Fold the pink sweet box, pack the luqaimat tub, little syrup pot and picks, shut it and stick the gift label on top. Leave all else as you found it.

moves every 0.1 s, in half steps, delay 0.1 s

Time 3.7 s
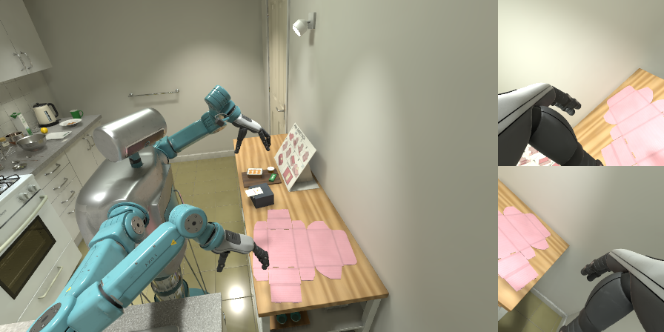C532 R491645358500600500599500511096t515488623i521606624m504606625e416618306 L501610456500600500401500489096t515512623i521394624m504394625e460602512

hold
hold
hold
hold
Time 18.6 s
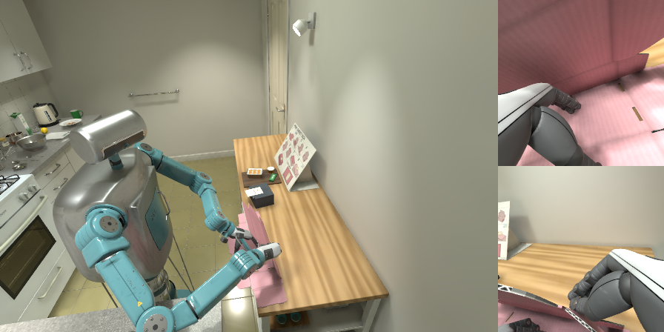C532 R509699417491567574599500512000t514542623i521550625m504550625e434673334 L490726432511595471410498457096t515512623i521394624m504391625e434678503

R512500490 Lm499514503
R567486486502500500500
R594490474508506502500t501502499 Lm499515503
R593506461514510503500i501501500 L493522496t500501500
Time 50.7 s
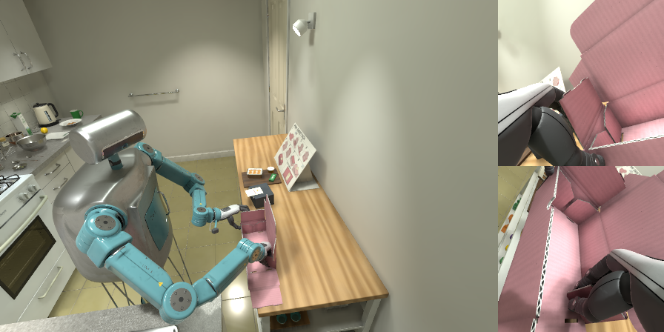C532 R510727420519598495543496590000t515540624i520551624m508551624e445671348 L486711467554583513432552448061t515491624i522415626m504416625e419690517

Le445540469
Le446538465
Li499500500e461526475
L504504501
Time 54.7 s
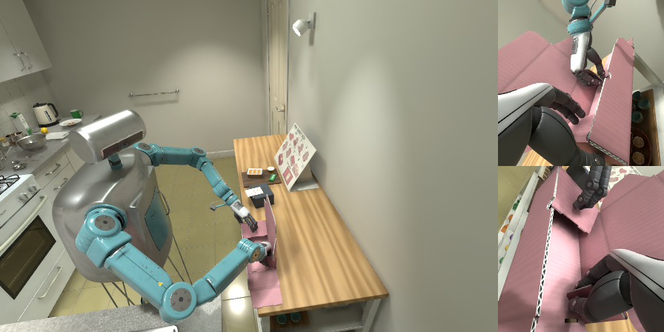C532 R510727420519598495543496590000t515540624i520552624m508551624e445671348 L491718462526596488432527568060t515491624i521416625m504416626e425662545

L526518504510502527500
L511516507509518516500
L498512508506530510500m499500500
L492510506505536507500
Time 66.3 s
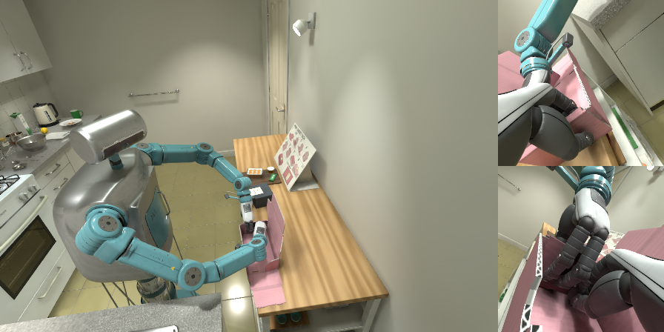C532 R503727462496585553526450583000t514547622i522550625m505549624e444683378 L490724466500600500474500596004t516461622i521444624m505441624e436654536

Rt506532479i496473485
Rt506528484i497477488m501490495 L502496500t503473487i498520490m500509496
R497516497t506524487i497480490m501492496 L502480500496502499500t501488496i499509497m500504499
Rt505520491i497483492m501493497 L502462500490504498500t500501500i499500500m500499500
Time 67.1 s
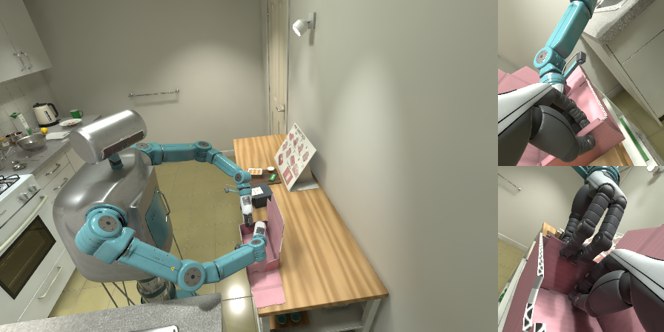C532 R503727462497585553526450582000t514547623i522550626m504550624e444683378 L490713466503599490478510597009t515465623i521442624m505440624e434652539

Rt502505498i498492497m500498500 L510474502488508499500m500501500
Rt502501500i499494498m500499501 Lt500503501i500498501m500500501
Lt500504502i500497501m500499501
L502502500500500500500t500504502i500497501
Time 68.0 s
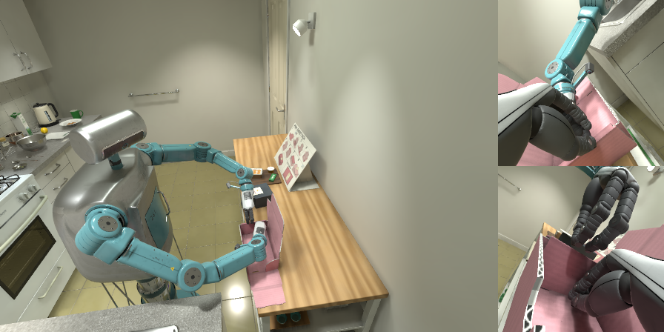C532 R502727462497585553526450583000t514546623i522551626m504550624e444683378 L492709466503598483483518597008t515465624i522442626m504441625e433653540

Rt503507498i498492497 L501506504t500496500i500505500m500504500
Rt503507497 L502512502t500496500i500504500m500504500
Rt503508497i499491496m501497499 L502514500t500496500m500504500
Rt503509496i499490496m501496499 L502514500t500498499i499503499m501500500
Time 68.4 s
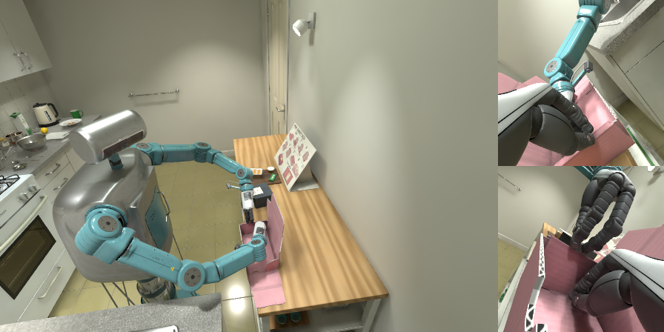C532 R502727462497585553526450583000t513547623i521551626m503551624e444683378 L492710466503598483483517597000t515461624i522448626m504446625e433654540

Rt503510496i499489495 L502512500t500494498i499506498m500501499
Rt503511495
Rt503512495i498488495m500495499 Lt500494498
Rt503513495 L500508502m500501500
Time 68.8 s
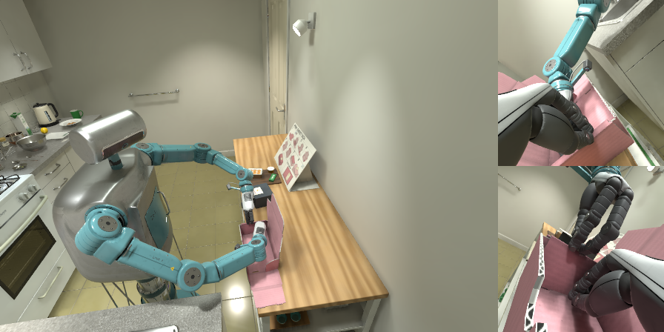C532 R502727462497585553526450582000t513548622i522550625m504550624e444683378 L492711466503598482483518597000t515459624i521449626m504448624e433655539

Rt504513494i498487494m501495498
Rt504513494i498486494m501495498
R498516502t503510496i497490496m501496499
R497514505t502508497i496492497
R496514509t501500500i497498499m500499501
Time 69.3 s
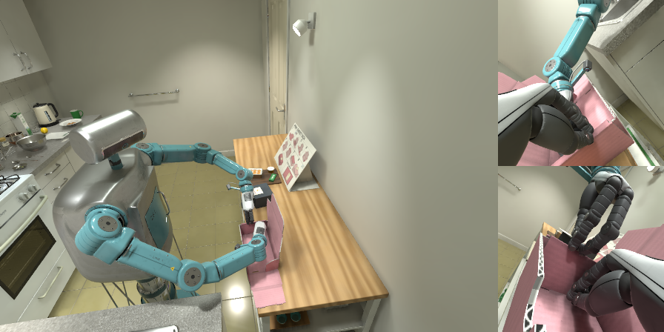C532 R503727462497585553526450582000t514548622i523550625m504550624e444683378 L492711466503598483483518597000t515459624i521449626m504448624e433655540

R495514511t501497500i500498499m499501501
Ri500499500m499502502 L502514502
R494514509t501502499i499496499m499501502 L502520502
Rt503517492i498487494m500497499 L500528502e501506496
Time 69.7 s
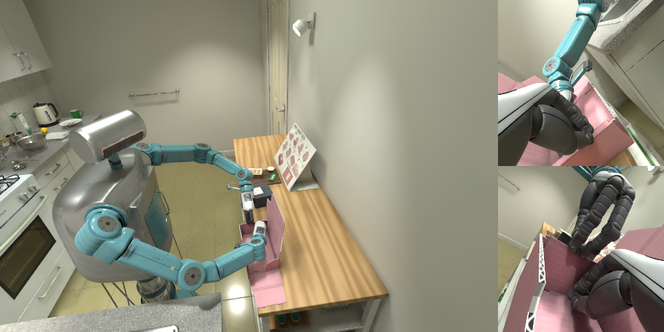C532 R503727463497585553526450582000t514545622i522550625m504549623e444683379 L492711466504598482483518597000t515459624i521449626m504448624e433655539

Rt503519491i497487493m501496498 L500534502
R497516503i496487494 L499536504t501492498i499507498m500501500
R498514500t503511496i496491496m501497498 L499534506
R499514496t504506499i500493498m501498500 L496534507t501491497i499509497m500502499
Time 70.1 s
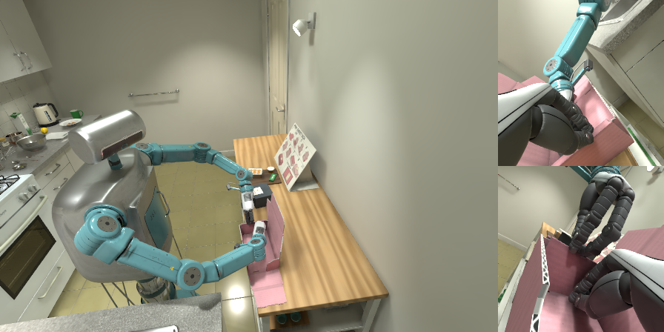C532 R502727463497585553527450582000t512549621i520547624m503550624e444683379 L492711466504598482482518597000t515458624i521448626m504447625e433654540

R499514494t503500501i500497499m501499500 L496536507t501490496i499510496m501503499
R499514494t503499501 L496534507
Rt502497501i500498499m500499500
Rt502496500i500499499m500499500
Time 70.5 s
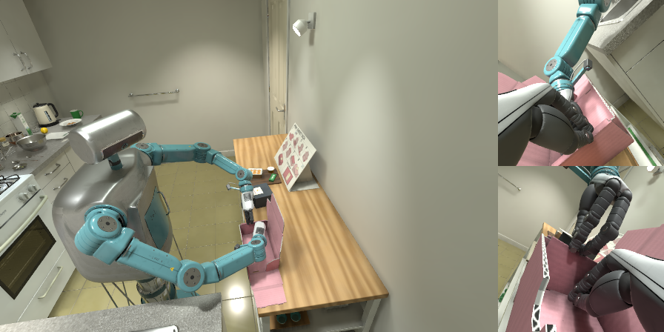C532 R502727462497585553526450582000t512549622i521549625m504552625e443683378 L492711466505598482483519597000t515458623i521448626m504447625e433655540

hold
Rt501496501i501499500
Rt501496501m500499500 L494538507
Ri501500500 L494542507
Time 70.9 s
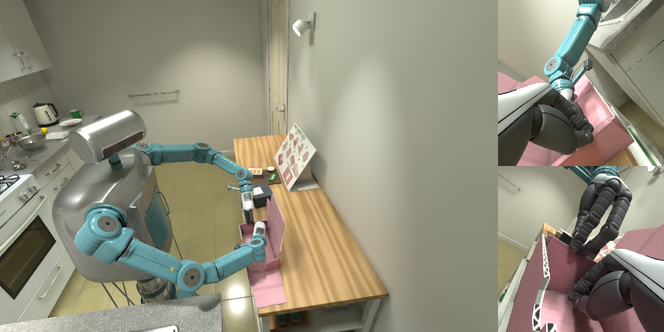C532 R502727462497585553526450583000t513547621i523549625m504553625e443683378 L492711466505598482483519597000t515458623i521448626m505447625e433655540

Ri500501501m499499501 L494544507
hold
Rt500497500
R502514498i501502501m500499500
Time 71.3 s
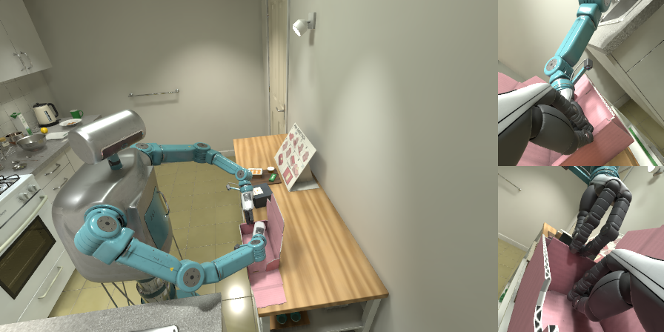C532 R502727462497585553526450583000t512546621i523549625m503553626e443683378 L492711466505598481482519597000t515458623i521447626m505447625e433655540

Ri501501500
L495546505
Rt501502499i500498499m501498499 L495548505
Rt501505498i499497499m501497499 L495550505
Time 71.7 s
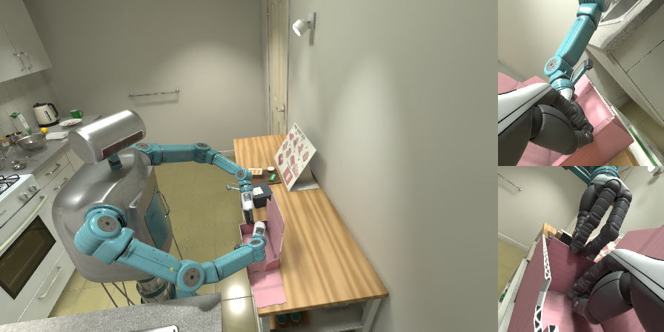C532 R502727462497585553526450583000t512544621i524550625m503553625e443683378 L492711466505598481482519597000t515458623i521447626m505447625e433655540

Rt501506498i499496499m501496499
Rt501500501i499500500m500498500
Rt501498502 Lt501488496i499512495m500505498
hold
L497542505t501486495i498513495
Rt502511496i499492497m501494498 L497534503
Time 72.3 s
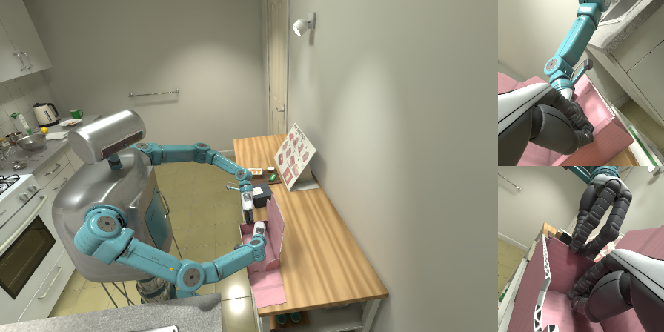C532 R502727462497585553526450583000t513544622i523550625m503553626e443683378 L492711466505598481482519597000t515458623i522448626m504446625e433655540

Rt503513495i498490496m501493497 L500524502t502485494i498515494m500506498
Rt503513495 L500516502t502484494
R500512500t503512495i497491496m501493497 L500514502
R499512506t503513495 L500514502t502482493
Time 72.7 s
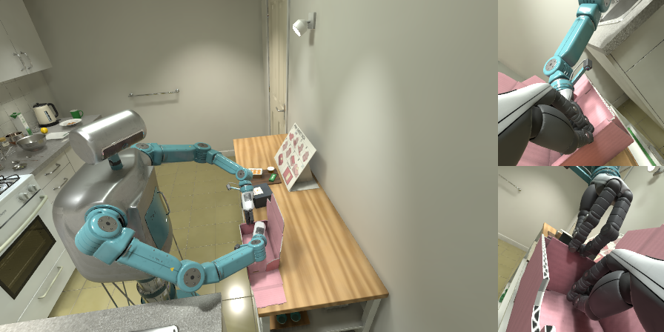C532 R502727462496585553526450583000t513548621i524547624m503552625e443684378 L492711466504598482483518597000t515458624i523449626m504447625e433655540

R500510510t504514495i497491496m501493497 Lt502484494i496512495
R497508512t504515494i496490495m501493497 Lt501489496i497508497m500503499
R497508512t504516493 Lt500494498i498505498m500501500
R496508507500498502500t503510496i497493497m501495498
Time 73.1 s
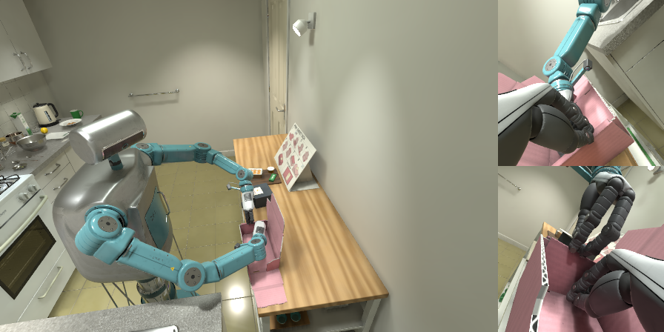C532 R502727463497585552526450583000t513549621i524547624m503551625e444683378 L492711466504598482483518597000t515458624i521449626m504448625e433655540

Rt502502499i499498499m501498499
Rt501495501i500502501m500499500
R500508502i500501501m500499500
Rm500499500 L498518500
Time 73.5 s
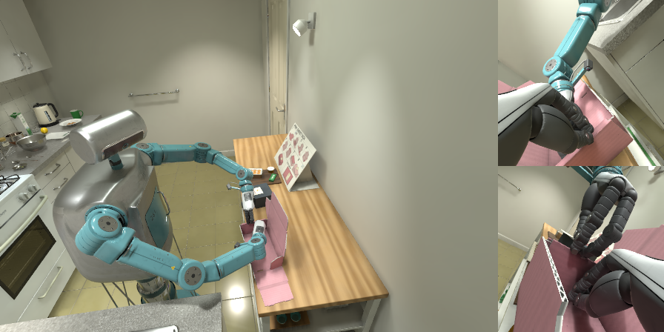C532 R502727464496585553526450583000t513548622i522549625m503552625e444683379 L492711466504598483482518597000t515459624i522448626m504448625e433655540

Rt501497500i501501500m500500501 L498524502
Rm500501500 L498530502
Rt500498500 L498536502
Ri501503501m500501500 L498542502t501493497i499508497m500501499
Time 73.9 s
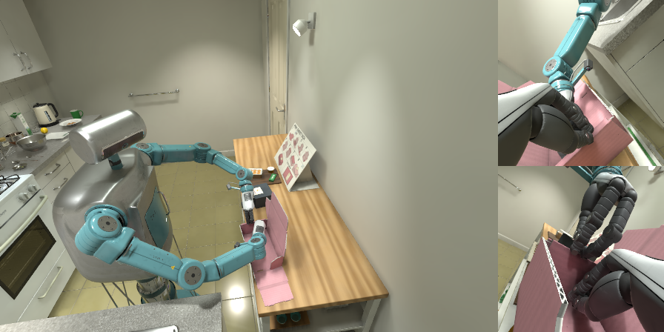C532 R502727464496585553526450583000t512545621i523547625m503551625e444683379 L492711466504598482482518597000t515458624i522448626m504448625e433655540

Rt500498500 Lt501492497i499509497m500502499
Lt501491497i499510496
Ri501503501 Lt501490497i498511496
Lt501489496m500503499
R500508500t500498501 Lt502487495i498512495
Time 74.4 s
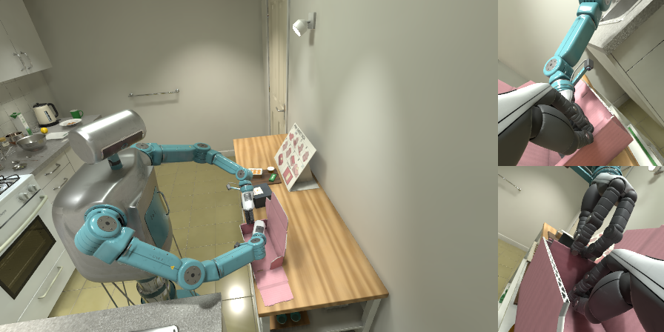C532 R502727464496585553526450583000t512545621i523547625m503552625e444683380 L492711466505598482482518597000t515458624i521447626m504448625e433655540

R501508496i501503501
R504508493 Lt502486494i499513494m500504498
R504508491 Lt502484494i499514494
R505508489
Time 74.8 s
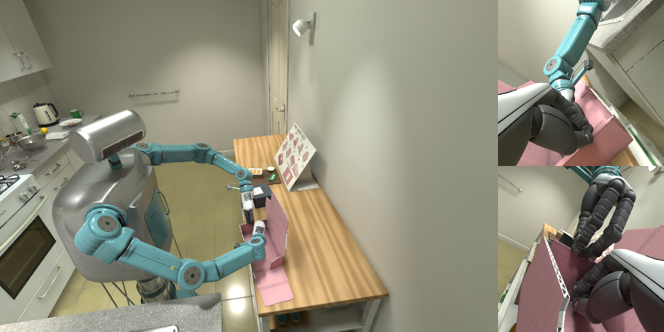C532 R502727463496585553526450583000t512544621i524549625m503554626e444683379 L492711466505598482482519597000t515458623i521448626m504448624e433655540

Rt501502499i500499500m500496499 Lt502483493i498515494m501505498
Rt503518492i498488494m501490495 Lt503482493
Rt506531483i497479488m502485492 Lt503481492i499517493m501506497
Rt507532481i495480488m502484491 Lt503480491
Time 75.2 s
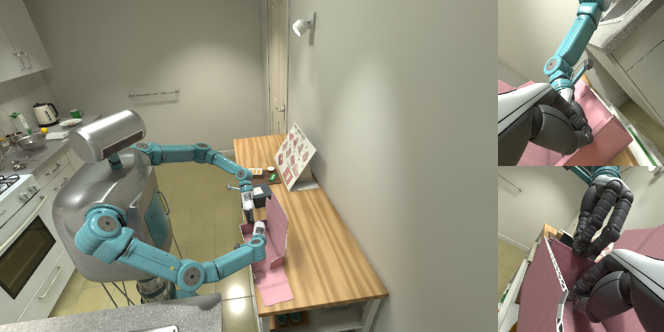C532 R502727462496585553526450583000t513550619i524543623m503554626e444683378 L492711466505598482482519597000t515458623i517448626m504448624e433655540

Ri497486491 L497542503
Rt506524485i499483490 L499544506t503478490i503518492m500507497
Rm499484491 L498544508
L498546510t503476489i502520491
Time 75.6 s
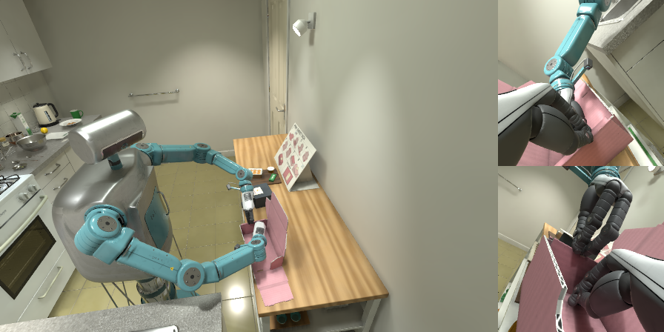C532 R502727462496585552526450583000t515555618i520541621m506553626e444683378 L492711467505598482482519597000t515458623i518448626m504447624e433655540

Rt504520488i499487492m499486493 L498548510t502480492i500517493m500506497
Rt502514493i500492494m498489494 L498548510t501485495i500513495m500505498
Rt501507498i501496496m498492496 Lt500489496i499512495m500504498
Rt500500502i502501500m499494498
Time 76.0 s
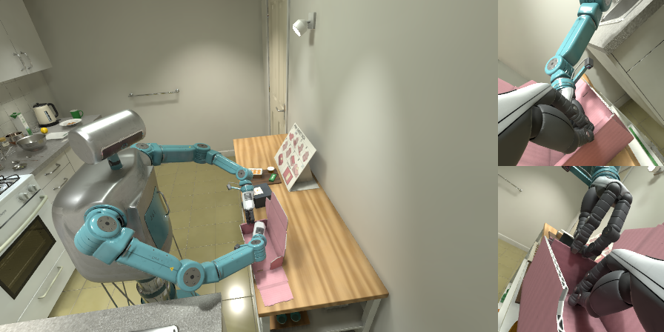C532 R502727462496585553526450583000t513555618i520542621m503553626e444683378 L493711467505598481482519597000t517457623i522446627m504447625e433656540

Rt501491505i502505502m502497500 Lt500488495i498514494
Rt499488505i501508503m501499500 Lt498514501i500501500m500501500
Lt498520501
Rt498489504i501504502 Lt499521501i501501500
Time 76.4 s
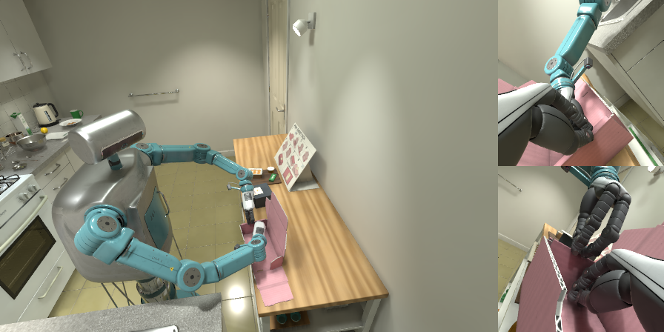C532 R502727462496585553526450583000t514555620i523546622m503553626e444683378 L493712467505598481483519597000t517458622i521445627m504447624e433656540

Ri502502502 Lt498529502m500499501
Rt497489504 Lt497537503
Lt499510502
Rt497490503 Lt500490501i499501500m500503500
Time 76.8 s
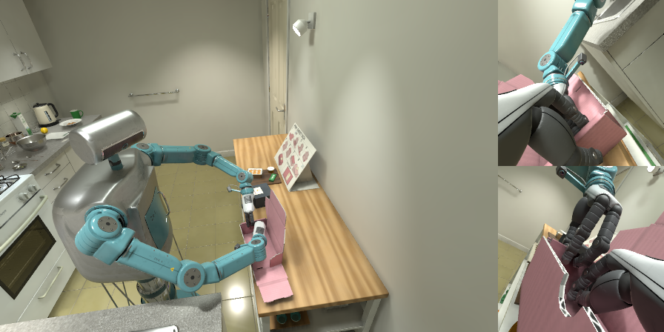C532 R502727462496585553526450583000t514554620i524546623m503553626e444683378 L492716467504598483483518597030t515490624i522444627m504444625e432657539

Ri501504502 Lt501480501
Rt496490503i502504502 Lt501484500
hold
Rt496490503 Lt500496499i500499500
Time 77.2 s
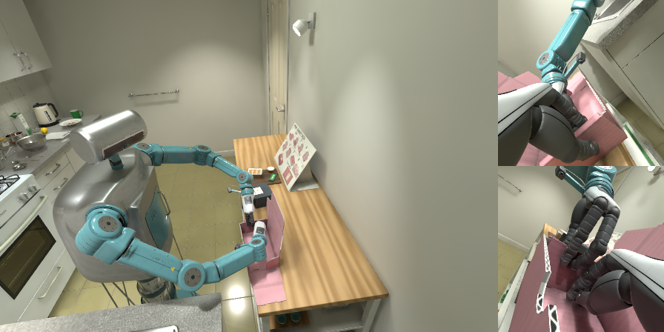C532 R502727462496585553526450583000t514554620i525548624m503553626e444683378 L492717468503598483483518597012t515472625i521445627m504445625e432658539

hold
Lm500503498
hold
R502510498 Li500499500m500501499
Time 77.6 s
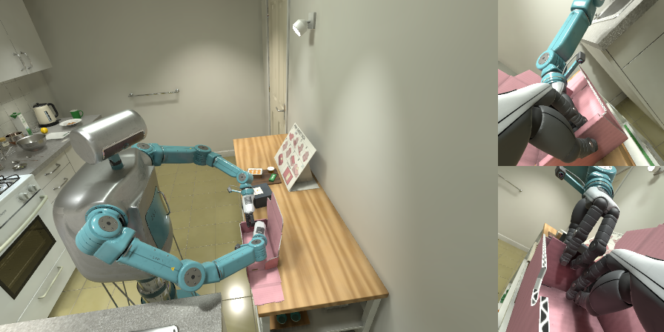C532 R502727462496585553526450583000t514553620i525548624m503553626e444683378 L492717468503598483483518597009t515470625i521447626m503446625e432658539

R503514497 Lm500500501
R503516497 L499500504t500501500m500499500
R505518497i501501500 Lt500502500i500497501m500498500
R505520497 L501490504t500503500i500496501m500497500
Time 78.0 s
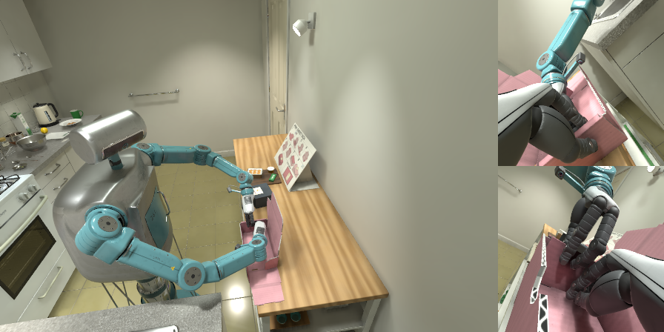C532 R502727463496585553525449582000t514552620i526549625m503553625e444683379 L492717468503598483483518597010t515471625i521447626m503445625e432658539

Rt496492502 L502474502t500504500i500495500m500496500
Rt496492502i501501501 L502466500i500487500m500493500e504476509
L502466498t500500499i500486498m501494500
L502476498t500497500i500490499
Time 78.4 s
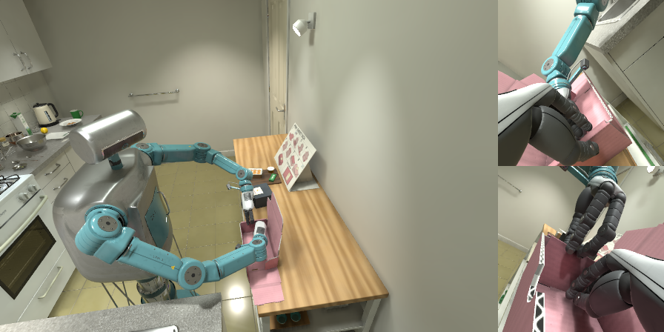C532 R503727463496585553525449582000t514551620i526549625m503552625e444683380 L492711468503598483483517597020t515474625i521439628m503439625e432655540

L502490500t500496500i500499498
Rt496493502i499500500
Lt500498500i500504499
Li500502500
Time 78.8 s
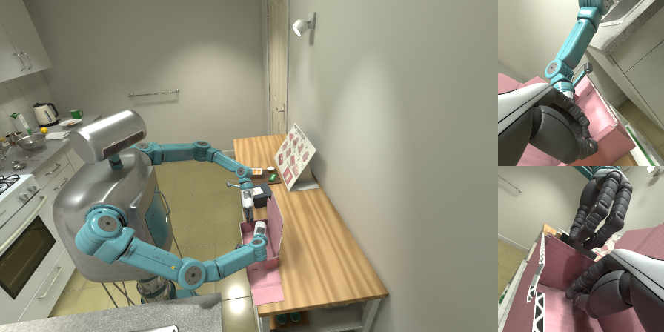C532 R503727463496585553525449582000t514550620i526549625m503552625e444683380 L492709468503598483483517597019t515470625i521436625m504437625e433653541

Rm499500501
Ri500499499
L504504499
Rt497493502
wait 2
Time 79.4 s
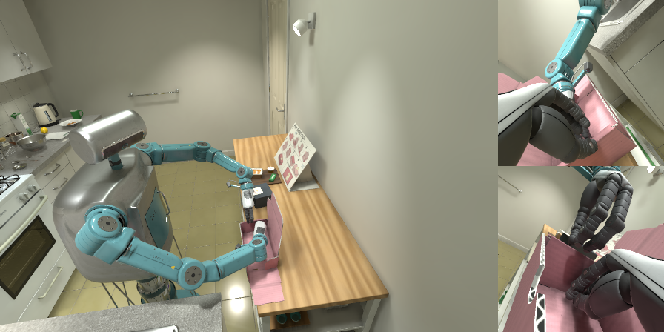C532 R503727463496584553525449582000t513548621i526548624m503552625e444683380 L492709468503598483483518597018t515470624i521437625m504437625e433653541

Rt498494501i499500500 L502502498t500496500i500503500m500503500
L503502497502502502500t500495500i500505500m500505500
L503502495t500495500
L505504495500502500500t500495500i500505500m500505500
L503510497t500495500i500505500m500505500
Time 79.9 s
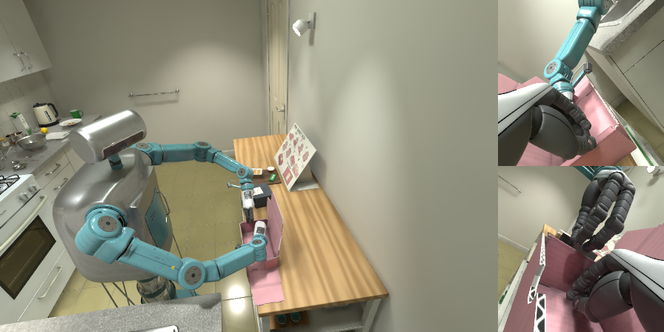C532 R503727463496584553525449582000t512546621i525548624m503552625e444683380 L492709467502599483484517597009t515465625i521441625m504441625e434653540

L502516498t500495500i500505500m500505500
L502518500t500499500i500506500m500505500
L502524502t500496499i500503499m500501500
Ri499499500 L502528500t501483493i499511495m500505497
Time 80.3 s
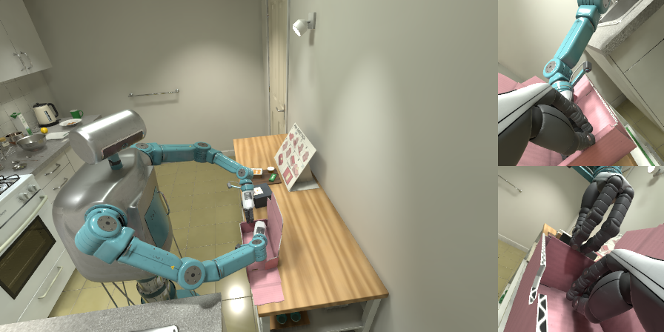C532 R503727463496585553525449582000t512545621i525548624m503552625e444683380 L492710467503598483484517597000t516461624i521447626m504447625e434654539

L500534500t503470486i498519490m500510495
Lt504461477i498525486m501513493
Rt499498501 Li498525486
hold
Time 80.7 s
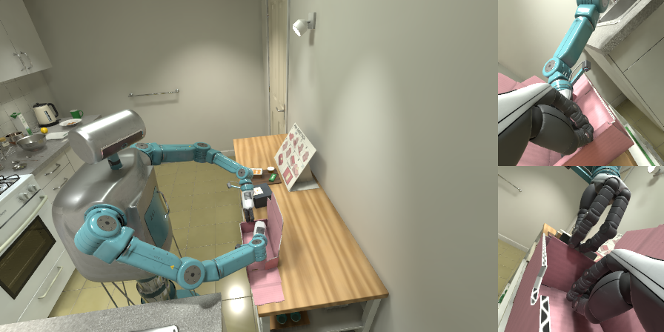C532 R503727463497585553525449582000t512544621i524547624m502553625e444683380 L492711468503599483484517597000t515457623i521450624m502450624e433654540

Rt500502500i499498499m501498500 Lm503511494
Rt501502500m501497499
Ri498498499 L502530500i498524486
Rt502502500m501496499 L503534503
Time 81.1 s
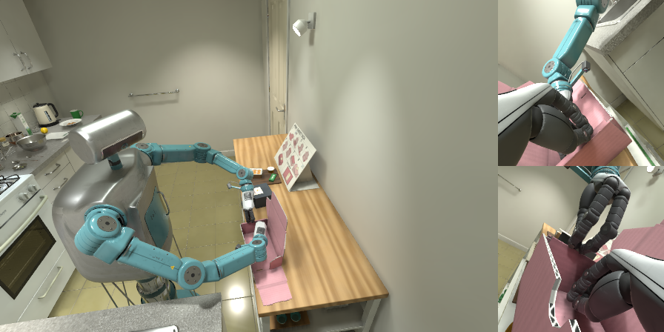C532 R503727462497585553526449582000t512545621i523547624m503554626e444683380 L492711467503598483485518597000t513454622i521450624m501449624e433655539

L503540505
Rt503502501 L503544505
L503548507
Ri499497499
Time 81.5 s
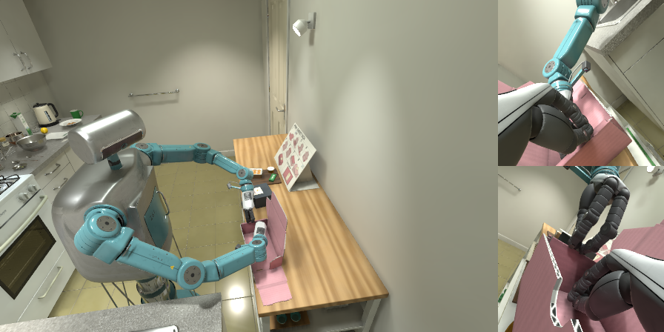C532 R503727462497585553526449582000t512546622i522548624m503554626e444683380 L492711467504598482485518597000t513454622i521450624m501448624e433655539

Rt503502500
Ri498497499 Lt507467479
Rt504502500m501495498
L503542505
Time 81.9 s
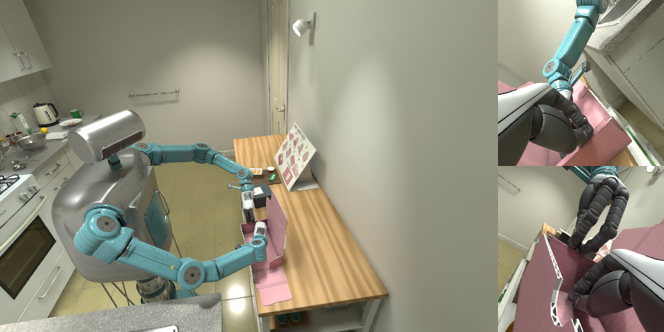C532 R503727462497585553526449582000t512547622i522549625m503554626e444683380 L492711467504598482485519597000t513454622i521450624m501448625e433655539

L504516501
L507494497
L508490494
L506492491t508472482i498521487
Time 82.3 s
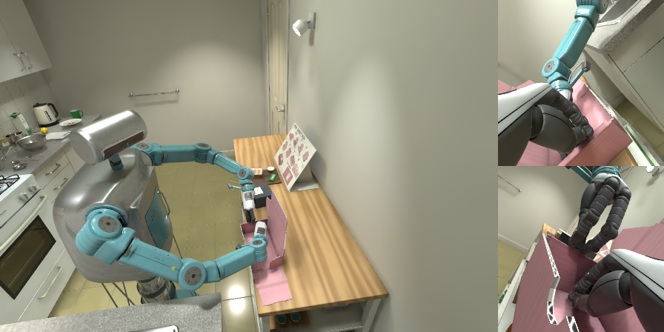C532 R503727462496585553526449582000t512547622i521549625m504554626e444683379 L493710467502599483484517597000t512449620i521453623m501449624e434655539

L503506495e505494495
L504516499
L502520502
L499520504
